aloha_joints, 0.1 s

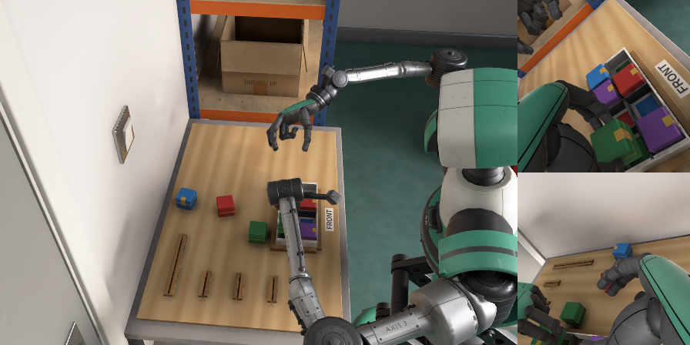R joints 47 87 -34 120 127 -36 30, 483 -180 179, -11 86 -51, 99 10 -5, 61, tips 15 9 125, 24 85 126, 6 84 125, -10 40 66, -21 39 59. L joints 95 40 -79 111 94 -61 -12, 450 -17 95, 1 0 -100, -15 99 0, 39, tips 15 -18 124, 24 -72 126, 7 -72 125, -10 -43 56, -22 -42 51. Torso joints 181. Base. Camera 345 778 1016, 16 -70 -70, -97 -23 1
[1.654, 0.693, -1.384, 1.936, 1.640, -1.067, -0.216, 0.41, 0.015, -0.018, 0.124, 0.024, -0.072, 0.126, 0.007, -0.072, 0.125, -0.010, -0.043, 0.056, -0.022, -0.042, 0.051, 0.815, 1.521, -0.593, 2.097, 2.212, -0.633, 0.517, 0.63, 0.015, 0.009, 0.125, 0.024, 0.085, 0.126, 0.006, 0.084, 0.125, -0.010, 0.040, 0.066, -0.021, 0.039, 0.059, 0.181, 0.000, 0.000, 0.000]

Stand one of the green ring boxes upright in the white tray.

[1.654, 0.684, -1.392, 1.932, 1.628, -1.071, -0.199, 0.26, 0.016, -0.030, 0.122, 0.023, -0.064, 0.124, 0.006, -0.067, 0.123, -0.010, -0.043, 0.055, -0.021, -0.042, 0.051, 0.815, 1.522, -0.593, 2.096, 2.213, -0.632, 0.516, 0.63, 0.015, 0.009, 0.125, 0.024, 0.085, 0.126, 0.006, 0.085, 0.125, -0.010, 0.041, 0.065, -0.022, 0.039, 0.059, 0.181, 0.000, 0.000, 0.000]
